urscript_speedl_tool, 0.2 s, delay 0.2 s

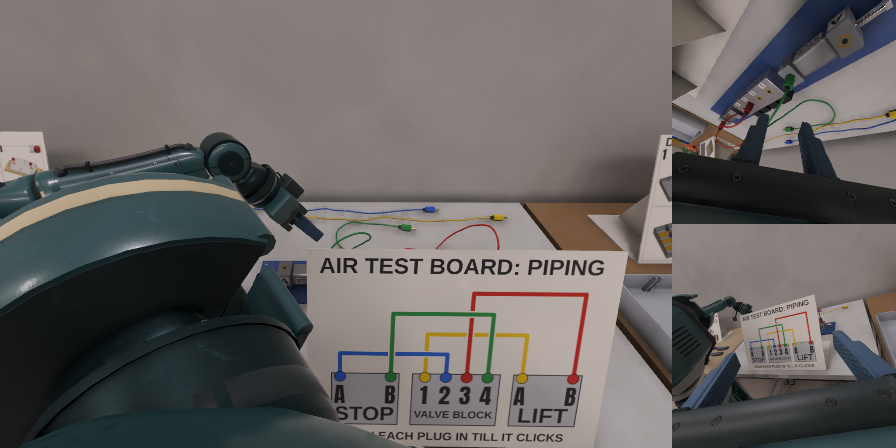R 435 208 -148, -39 10 91, 91 16 37, 110. L -49 375 435, 53 82 20, -51 13 85, 36. Base. Head 55 40. Camera 543, 0 64 77, 100 0 0

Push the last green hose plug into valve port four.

speedl(in_tool([0.000, 0.000, 0.000, 0.00, 0.00, 0.00]), a=5) # right
rq_move(0) # right
speedl(in_tool([-0.152, -0.036, 0.002, -0.18, 0.38, -1.16]), a=5) # left
rq_move(171) # left
set_base([0.000, 0.000, 0.00])
set_head([0.00, 0.00])
